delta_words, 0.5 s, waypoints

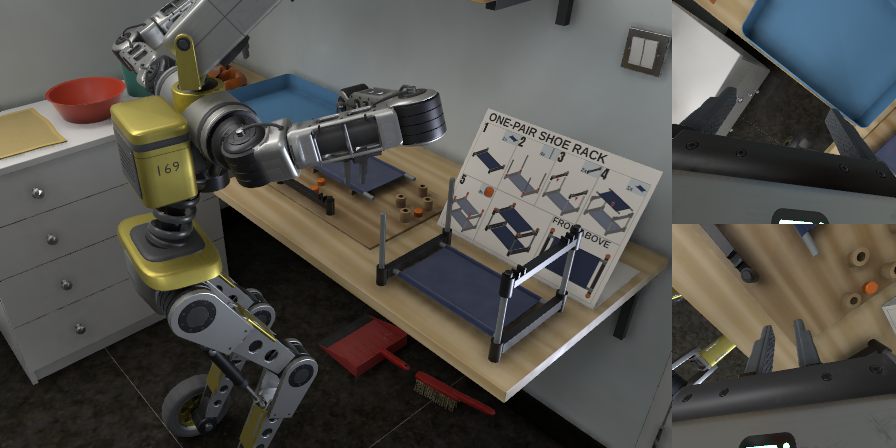R 34 719 1287, 0 99 16, 97 -4 25, 25. L -327 596 1863, 4 95 29, 90 10 -43, 110. Base. Camera 859, -1 55 84, 100 1 0

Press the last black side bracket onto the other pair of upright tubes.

R left 126 down 63 away 142 ccw 26 tipleft 3 L down 1 tipaway 0 B500500500
